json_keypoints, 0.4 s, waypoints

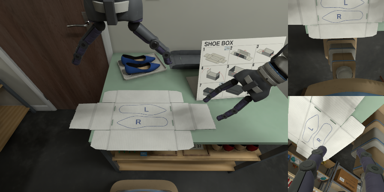R 362 -239 1012, 7 49 -87, -81 -48 -33, 55, tips 0 -25 157, 0 46 156. L 344 47 1184, 0 0 -100, 0 -100 0, 126, tips 0 101 127, 0 -102 129. Base. Head 0 50. Camera 98 -2 1371, 64 0 -77, 0 -100 0
{"right": {"points": [354.2, -298.4, 1115.9, 392.3, -221.1, 1024.3, 331.6, -257.2, 999.3], "thumb": [0.0, -25.4, 156.8], "index": [0.0, 46.1, 155.7]}, "left": {"points": [343.8, 46.3, 1304.1, 343.5, -26.5, 1183.9, 343.5, 119.6, 1184.2], "thumb": [0.0, 101.2, 126.6], "index": [0.0, -101.8, 129.0]}, "base": [0.0, 0.0, 0.000], "head": [0.001, 0.871]}

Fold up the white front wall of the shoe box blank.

{"right": {"points": [354.3, -298.5, 1115.8, 370.2, -234.4, 1015.1, 354.0, -244.0, 1008.4], "thumb": [0.0, 38.6, 131.8], "index": [0.0, 17.8, 156.7]}, "left": {"points": [343.4, 46.5, 1304.1, 343.3, -26.4, 1184.0, 343.3, 119.7, 1184.2], "thumb": [0.0, 101.3, 126.5], "index": [0.0, -102.1, 128.7]}, "base": [0.2, -0.1, 0.000], "head": [-0.001, 0.871]}
